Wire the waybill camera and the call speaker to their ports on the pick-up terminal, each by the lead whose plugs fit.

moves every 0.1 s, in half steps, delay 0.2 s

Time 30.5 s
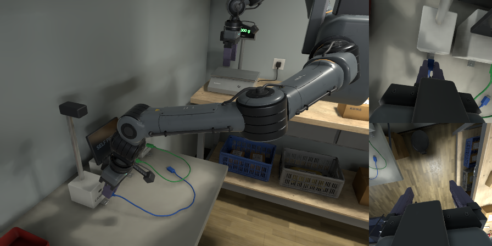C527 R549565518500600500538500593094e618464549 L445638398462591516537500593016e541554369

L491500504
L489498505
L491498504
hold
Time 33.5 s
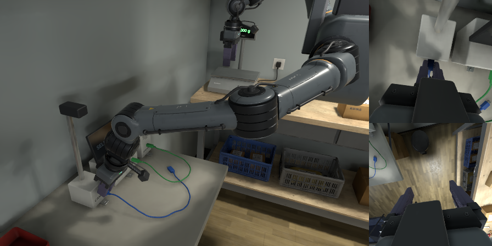C527 R549565518500600500538500593094e618464550 L441638400461591515537500593016e538555373

hold
hold
L505486502500502500500
L514462506
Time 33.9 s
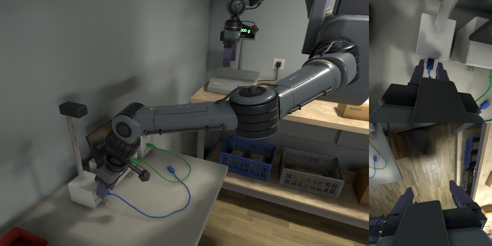C527 R549565518500600500538500593094e618464549 L442638400462591515537500593033e538555373

L535458521500510500500
L560474544500526500500
L581492563500534500500
L589500570502536499500
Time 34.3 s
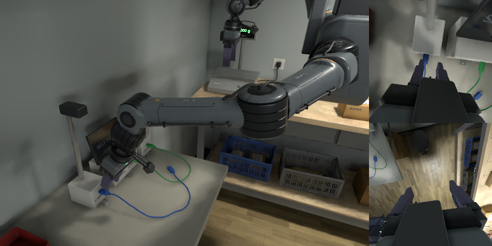C527 R549565518500600500538500593094e618464550 L447631403462591518543501590033e541552369

L589502570502536499500
L589502570500536500500e524488477
L587500571500538500500
L586500569502538499500
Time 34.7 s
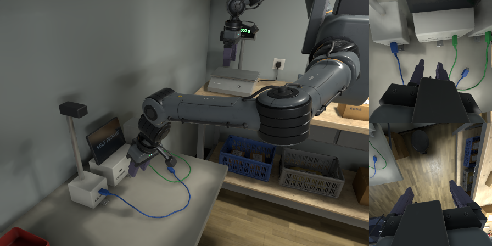C527 R549565518500600500538500593094e618464550 L467630418468591527566501575033e548551361

L583508563502530499500
L573514557502520499500
L556516546502510499500
L535512529500504500500
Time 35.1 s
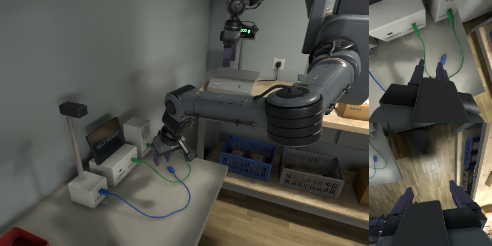C527 R549566518500600500538500593094e618464550 L485631433476591534582501557033e552549358

L521508514
L510504506
L504502503
hold
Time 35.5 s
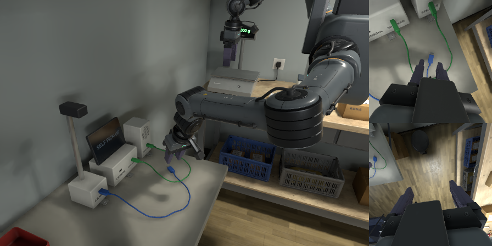C527 R549565518500600500538500593094e618464549 L493634439477591535584501554033e552550358

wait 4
L499500498
hold
hold
hold
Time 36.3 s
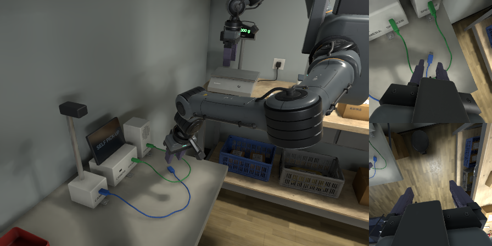C527 R549565518500600500538500593094e618464549 L493634439477591535584500554033e552550358

L495522507500502500500
L491546513
L494552514502502499500
L496546509
L497534504
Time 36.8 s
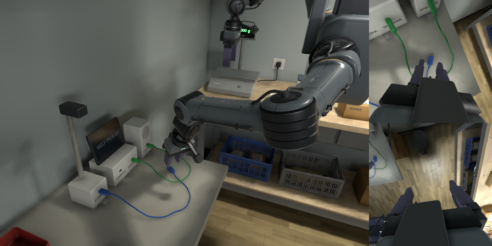C527 R549565518500600500538500593094e618464549 L492639440477591535585500553033e550553359

L499522503501500502467
L502514499
L501508497
hold
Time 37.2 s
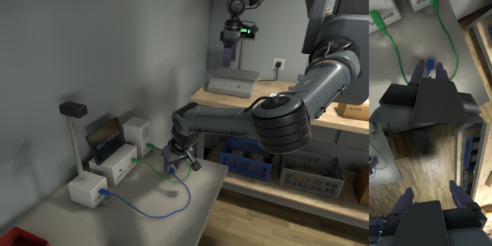C527 R549565518500600500538500593094e618464549 L491647442478590536585500553033e549556362

hold
hold
hold
hold
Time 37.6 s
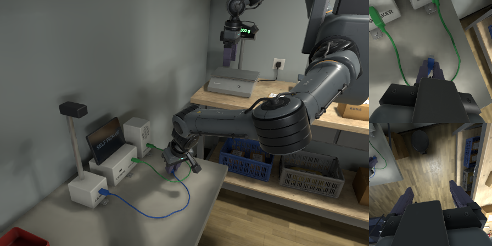C527 R549565518500600500538500593094e618464549 L491648441477590536585500553016e549556361

hold
L494468501500496500500
L484440499500490500500e496476500
L470438497499480498500
L461452497499472498500
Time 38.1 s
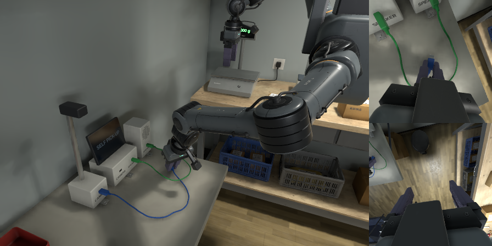C527 R549566518500600500538500593094e618464549 L490643441476590536584500555016e549555361

L459470498500466500500
L458484496500462500500
L455492496498462501500
L453496496498462501500
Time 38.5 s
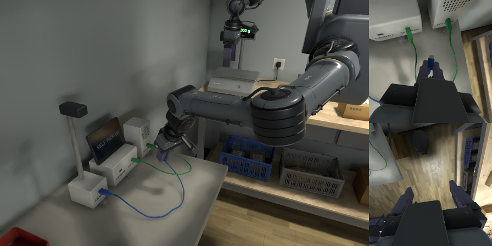C527 R549566518500600500538500593094e618464549 L482634440470591530569500572016e547552363

L458500496501464502500
L462500496501470502500
L473500496500478500500
L481500498500486500500
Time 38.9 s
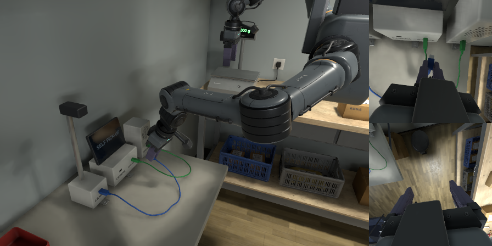C527 R549565518500600500538500593094e618464549 L472633440462590520547500588016e542554368

hold
L497500499498496501500
hold
hold
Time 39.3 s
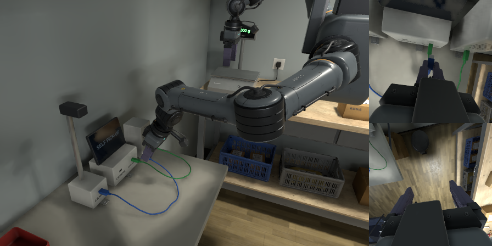C527 R549565518500600500538500593094e618464549 L469633439460590516539500592016e540555370

hold
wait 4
L488502481501500497500
L474504462
L467504447
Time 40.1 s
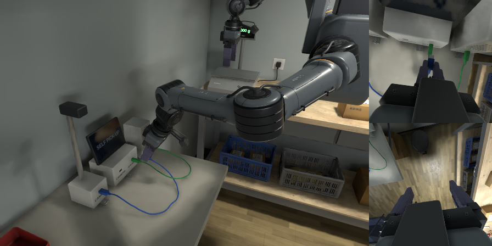C527 R549565518500600500538500593094e618464549 L468633439460590516538501593016e540555371

L468508445
L471514452
L474516466500500500500
L479514479e494494505
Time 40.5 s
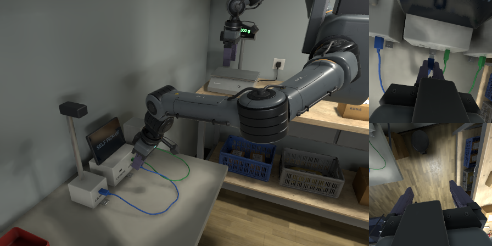C527 R549565518500600500538500593094e618464550 L461635428461591516538500593016e542555369

L484510490e491498509
L487504496
L490502498
L489500501
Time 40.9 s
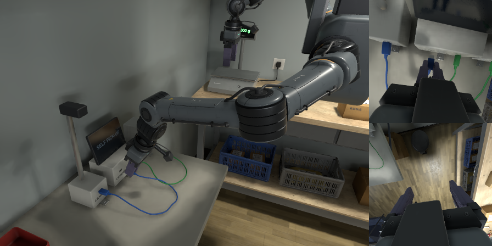C527 R549565518500600500538500593094e618464549 L457638424462591516538500593016e541554369

L490500503
L491500504
L492498506
L489498505
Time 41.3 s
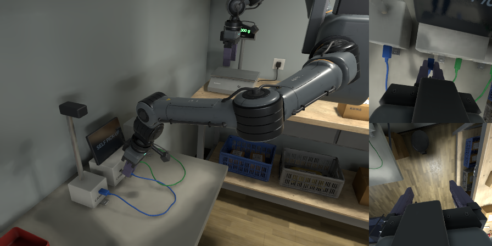C527 R549565518500600500538500593094e618464549 L455638424461591516538500593016e540555371

L488500504
L490500503
hold
hold
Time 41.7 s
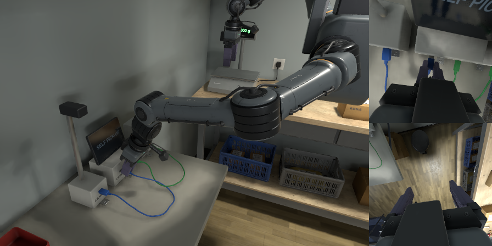C527 R549566518500600500538500593094e618464549 L454638424462591516538500593016e539555372

L485498505
L479496508502498504500
L474494511
L470494513501500506500
L470492513
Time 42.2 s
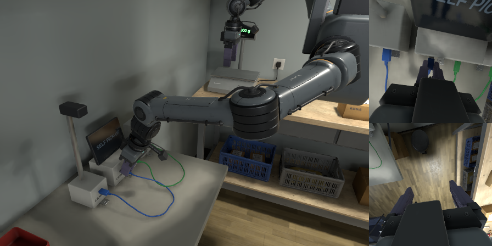C527 R549566518500600500538500593094e618464549 L453638425463591516538500593016e538555373

hold
hold
hold
L491496504503498505500
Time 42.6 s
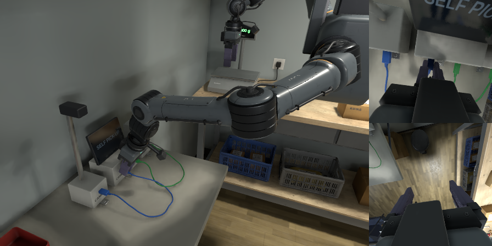C527 R550566518500600500538500593094e618464549 L452638425463592515538500592016e537556375

L500500500502500504500
L503500501
L503500501
hold
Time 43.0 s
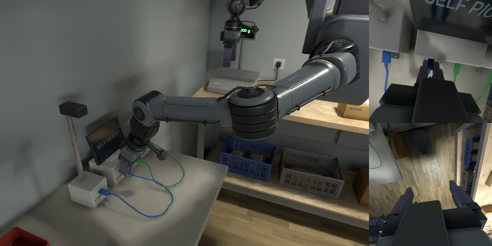C527 R549566518500600500538500593094e618464550 L452638425462591515538500593016e538556374

hold
L503500501502500499517
hold
hold
hold
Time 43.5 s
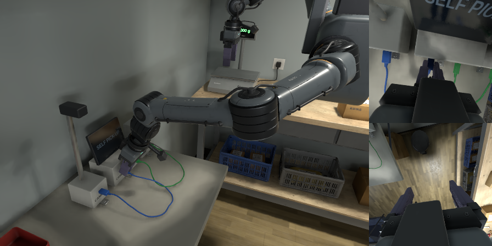C527 R549565518500600500538500593094e618464550 L452638425461591516538500593016e538556373

L503500501499500498500
hold
L502488499
L507468496
